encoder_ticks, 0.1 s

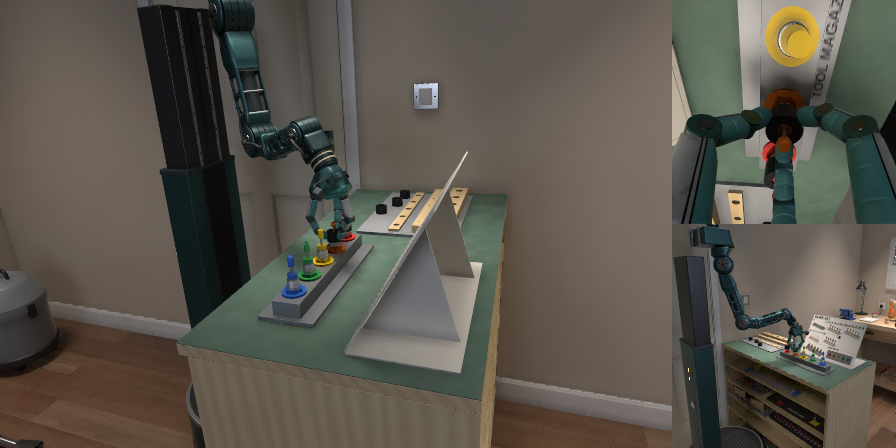R joints 32 10 97 8 -68 168, 445 -212 948, 0 0 -100, -94 35 0, 28, tips 0 -22 151, 19 11 151, -19 11 152. Torso joints 831. Base. Camera 905 -1141 1332, -41 85 -33, 91 42 -7
2413,2159,3156,2139,1275,3964,28,0,-22,151,19,11,151,-19,11,152,831,0,0,2048

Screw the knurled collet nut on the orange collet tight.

2412,2159,3158,2139,1273,3963,13,0,-8,145,1,0,141,0,0,142,831,0,0,2048
